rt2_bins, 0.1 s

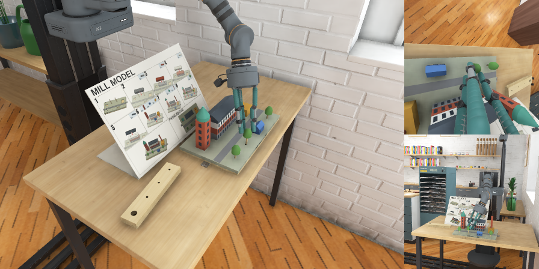R 772 -2 76, 34 -35 -87, 63 -61 49, 32. Base. Camera 1069 -730 650, -43 66 -61, 84 54 0

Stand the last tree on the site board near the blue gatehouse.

0 128 128 126 128 128 128 208 128 128 128
